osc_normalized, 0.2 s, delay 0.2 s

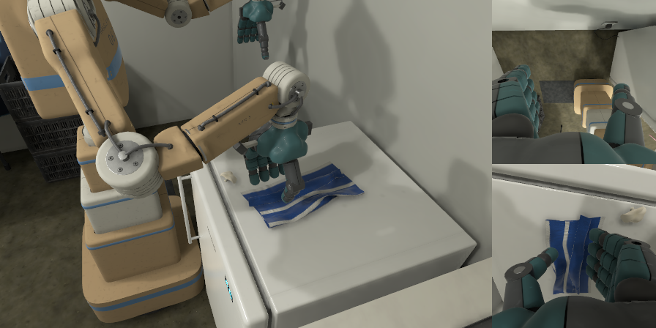R 418 -522 79, 1 1 -100, -13 99 0, 60, tips 0 -46 180, 43 39 183, 14 39 183, -14 39 183, -43 39 183. L 649 242 105, 1 0 -100, 0 -100 0, 156, tips 0 97 180, 43 -93 183, 14 -93 183, -14 -93 183, -43 -93 183. Camera 141 -1075 667, 25 71 -65, 94 -33 0

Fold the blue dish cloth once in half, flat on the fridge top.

[-0.002, -0.017, -0.001, 0.017, 0.003, 0.012, 0.68, 0.000, 0.038, 0.001, 0.000, -0.045, 0.000, 0.000, -0.045, 0.000, 0.000, -0.045, 0.000, 0.000, -0.045, 0.000, 0.000, 0.000, 0.000, 0.000, 0.000, 0.000, -1.00, 0.000, 0.000, 0.000, 0.000, 0.000, 0.000, 0.000, 0.000, 0.000, 0.000, 0.000, 0.000, 0.000, 0.000, 0.000]
